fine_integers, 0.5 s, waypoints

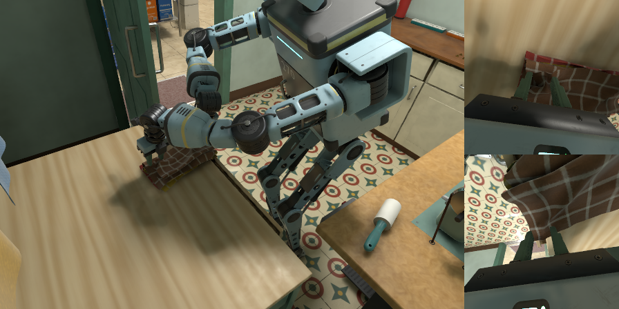R 431 -116 218, 13 -38 -92, 95 33 0, 34. L 613 -18 218, 9 -20 -98, -91 -42 0, 37. Base. Camera 649 806 974, -27 -68 -68, -94 34 4
43115,-11647,21792,16179,22716,-3423,3410,61322,-1797,21792,25409,-16200,2800,3739,0,0,0

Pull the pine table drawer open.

42719,-10917,26341,17462,22520,-2956,3410,60326,142,26345,25865,-15562,2876,3739,-1,-3,-1
